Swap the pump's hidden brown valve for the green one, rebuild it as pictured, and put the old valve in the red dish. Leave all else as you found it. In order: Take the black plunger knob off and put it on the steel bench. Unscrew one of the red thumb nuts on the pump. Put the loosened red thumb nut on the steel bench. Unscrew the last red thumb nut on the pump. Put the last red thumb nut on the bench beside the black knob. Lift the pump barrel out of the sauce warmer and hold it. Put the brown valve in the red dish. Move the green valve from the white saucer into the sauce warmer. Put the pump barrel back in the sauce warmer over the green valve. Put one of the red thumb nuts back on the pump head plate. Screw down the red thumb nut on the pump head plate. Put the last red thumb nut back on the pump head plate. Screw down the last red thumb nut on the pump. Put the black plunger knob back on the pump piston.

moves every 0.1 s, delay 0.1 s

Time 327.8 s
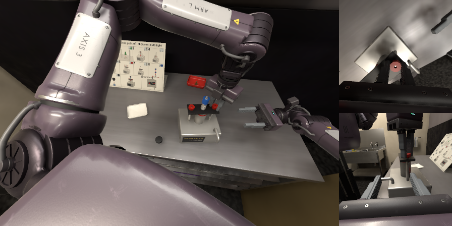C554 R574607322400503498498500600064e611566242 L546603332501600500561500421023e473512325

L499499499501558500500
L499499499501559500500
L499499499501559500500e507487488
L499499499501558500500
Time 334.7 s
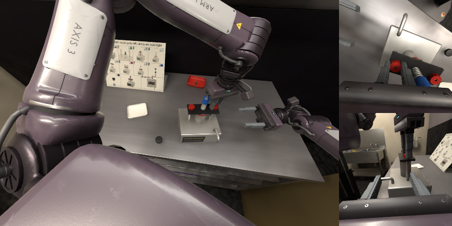C554 R574607322400503498498500600064e611566242 L546603332500600500402500481023e475504318

L498498499500555500500e503501500
L498498499500554500500e502504503
L498498499500554500500e503501500
L498498499500554500500e503501500
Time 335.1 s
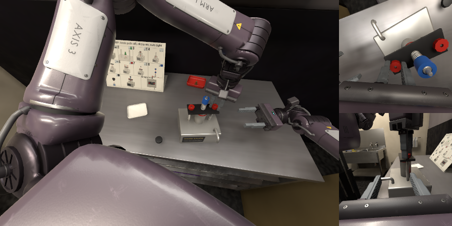C554 R574607322400503498498500600064e611566242 L546603332500600500420500560023e475504318

L498498499500554500500e502503501
L498498499500555500500e502502500
L498498499500555500500e503501500
L499498499500555500500e503501500
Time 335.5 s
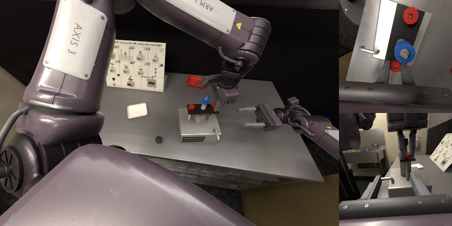C554 R574607322400503498498500600064e611566242 L546603332500600500491500600023e475504318

L499498499500556500500e503501499
L498499499500488500500e503502500
hold
hold
